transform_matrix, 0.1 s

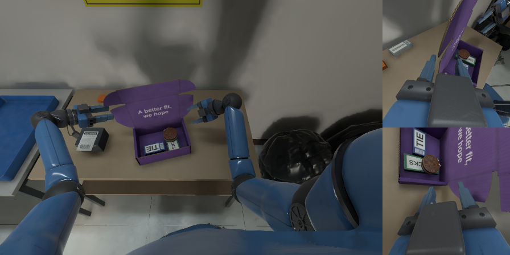R 614 -172 201, 45 58 -68, 76 15 63, 57. L 689 198 253, 31 -86 -41, -94 -33 -1, 50. Base. Camera 100 -20 848, 56 -16 -81, -27 -96 0
right matrix: -0.469 0.759 0.451 0.614 0.801 0.150 0.580 -0.172 0.372 0.634 -0.678 0.201; gripper: 0.057
left matrix: 0.131 -0.943 0.307 0.689 -0.388 -0.334 -0.859 0.198 0.912 -0.006 -0.409 0.253; gripper: 0.050
base: 0.000 0.000 0.000

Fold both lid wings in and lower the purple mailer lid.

right matrix: -0.319 0.855 0.409 0.633 0.740 -0.045 0.672 -0.204 0.593 0.517 -0.618 0.214; gripper: 0.052
left matrix: 0.131 -0.943 0.307 0.689 -0.387 -0.334 -0.859 0.198 0.912 -0.006 -0.409 0.253
